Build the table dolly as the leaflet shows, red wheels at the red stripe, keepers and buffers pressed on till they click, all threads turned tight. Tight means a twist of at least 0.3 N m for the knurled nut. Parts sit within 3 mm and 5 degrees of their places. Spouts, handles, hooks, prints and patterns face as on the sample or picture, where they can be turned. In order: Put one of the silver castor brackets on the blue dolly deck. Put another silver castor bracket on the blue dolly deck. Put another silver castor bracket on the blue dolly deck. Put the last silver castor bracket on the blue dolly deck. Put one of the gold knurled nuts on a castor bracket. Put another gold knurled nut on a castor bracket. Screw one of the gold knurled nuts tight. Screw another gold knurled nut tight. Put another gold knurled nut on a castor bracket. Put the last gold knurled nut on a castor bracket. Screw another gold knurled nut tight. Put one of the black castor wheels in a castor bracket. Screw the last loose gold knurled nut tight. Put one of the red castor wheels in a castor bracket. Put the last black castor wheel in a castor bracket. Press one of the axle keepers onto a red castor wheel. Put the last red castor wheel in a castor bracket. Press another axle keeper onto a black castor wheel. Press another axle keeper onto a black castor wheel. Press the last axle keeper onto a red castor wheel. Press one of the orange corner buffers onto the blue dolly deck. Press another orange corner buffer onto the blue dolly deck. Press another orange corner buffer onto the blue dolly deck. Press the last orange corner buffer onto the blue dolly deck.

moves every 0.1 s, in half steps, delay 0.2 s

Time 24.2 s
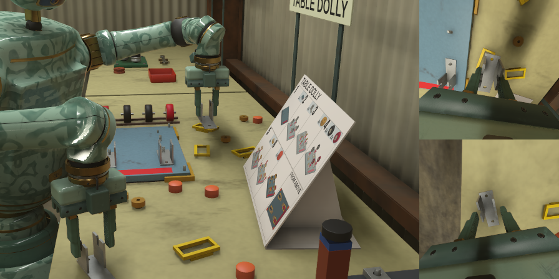C518 R452608436500600500582500557048e379555432 L498589580500600501598500519034e479541649

R500512500
R498508500
hold
hold
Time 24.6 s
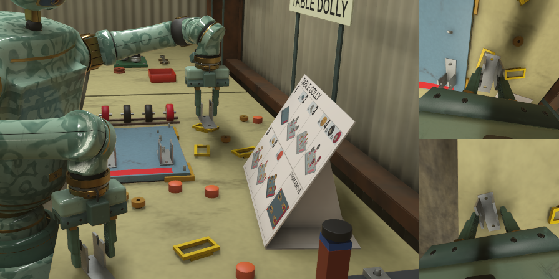C518 R452612436500600500582500557048e379556432 L498589580500600501598500519034e479541649

hold
R500498500500500500460
R500498500500500500460
R498498502500500500460
R498498502500500500490
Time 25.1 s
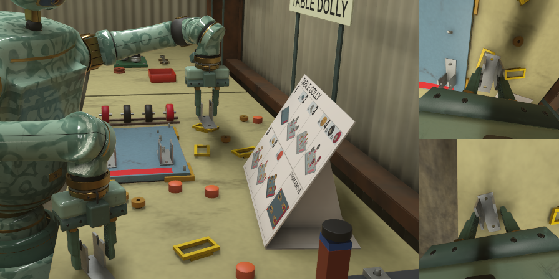C518 R452612436500600500582500557033e379556432 L498589580500600500598500519034e479541649

R499488506500500500490
R498468516500500500490
R497452537500504500500
R497446563500510500500
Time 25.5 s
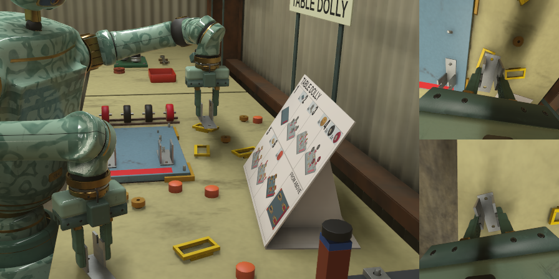C518 R452609438500600500582500557033e379555432 L498589580500600501598500519034e479541649

R498446581500516500500
R499448587500520500500
R498452591502520500500
R498454595502520500500
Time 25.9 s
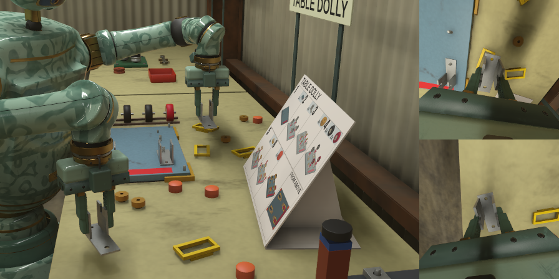C518 R452598454500600499588500547033e382552433 L498589580500600501598500519034e479541649

R498456595500520500500
R498456593500520500500
R496458594502520500500
R496458594502520500500
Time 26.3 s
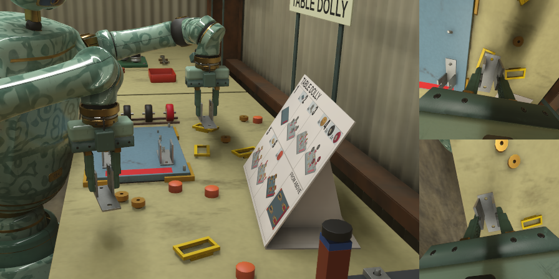C518 R451589474501600499594500533033e391549436 L498589580500600501598500519034e479541649

R499460585500518500500
R499466575500514500500e554492526
R497474561502508500500
R497480545
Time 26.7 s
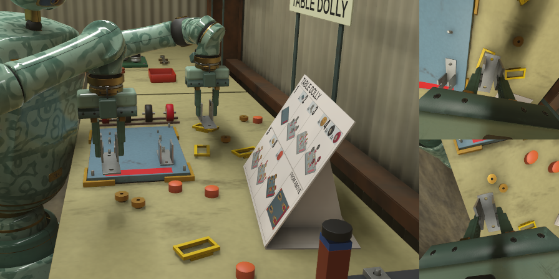C518 R451580493501600499598500520033e403545441 L498589580500600501598500519034e479541649

R498484529
hold
hold
hold
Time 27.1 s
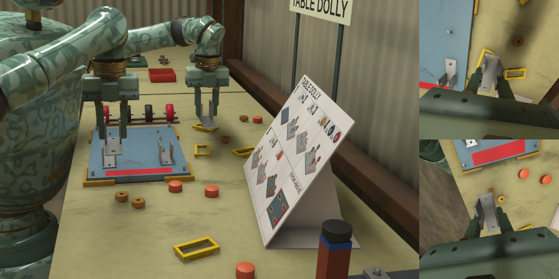C518 R450578500501600500598499519033e408544444 L498589580500600500598500519034e479541649

hold
R498498502
B495505500
B485512500
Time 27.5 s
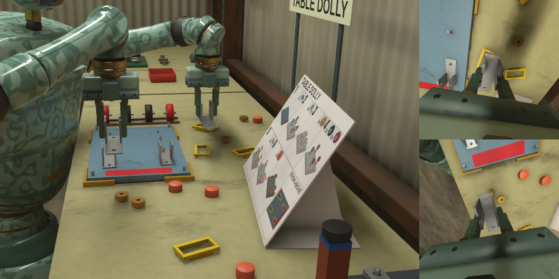C518 R450578500500600500598499519033e408544444 L498589580500600501598500519034e479541649

B475520499
L493494505498500498500 B468526499
L496496503 B463530499
B462530499
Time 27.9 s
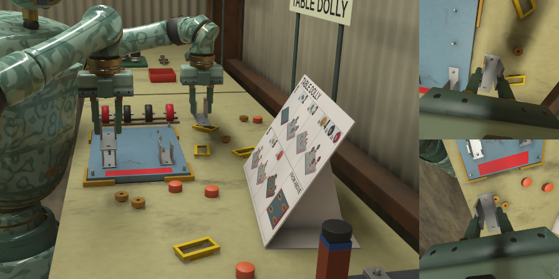C518 R442578513501600500598499519033e401544455 L490589593500600500598500519034e473541659

B465528499
B471524500
B478518500
B488510500
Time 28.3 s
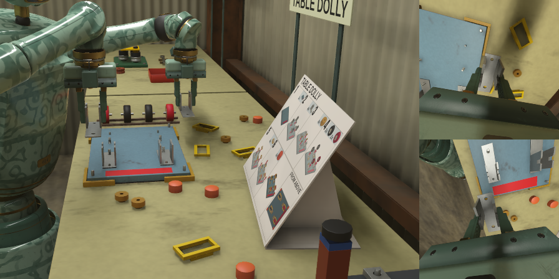C518 R432577529501600500598499519033e390544472 L480589609500600500598500519034e462541676

hold
R501500496
hold
hold
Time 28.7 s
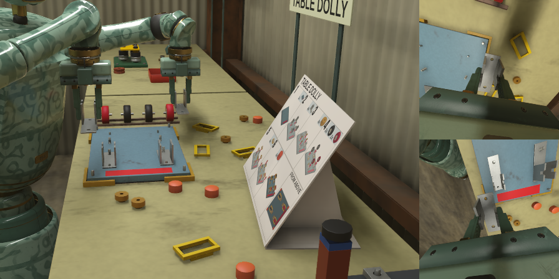C518 R431578530500600500598499519033e388545475 L479589611500600500598500519034e460541679

hold
hold
hold
L480504491
